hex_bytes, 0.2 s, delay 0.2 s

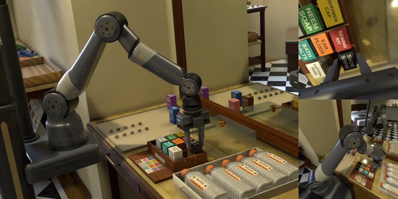R 102 619 1342, 0 100 0, 91 0 42, 42. Base. Camera 700, -3 31 95, 99 10 0

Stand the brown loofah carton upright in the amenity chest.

94188575F8008008009F4800800800
